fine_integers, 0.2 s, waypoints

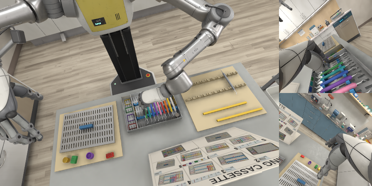R 680 -208 394, 0 0 -100, 100 0 0, 104, tips 9 -10 133, 25 112 135, 7 113 135, -11 113 131. L 574 73 62, -1 -35 -94, -2 94 -35, 0, tips 17 -39 134, 18 -61 136, 7 -48 68, -11 -47 60. Base. Camera 882 85 721, -50 -2 -87, 21 97 -15
68049,-20763,39419,-22215,-22208,49,10370,876,-996,13308,2489,11225,13492,651,11268,13535,-1137,11308,13135,57407,7318,6187,242,-30792,5523,0,1668,-3919,13411,1827,-6071,13603,708,-4796,6758,-1110,-4711,6032,0,0,0

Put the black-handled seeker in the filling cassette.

68051,-20771,39465,-22216,-22214,23,10370,877,-993,13308,2491,11221,13493,655,11266,13535,-1140,11305,13136,57712,4041,6103,362,-30812,5861,0,1751,-4763,13188,1939,-5134,13294,707,-4794,6744,-1109,-4719,6034,1,2,-3
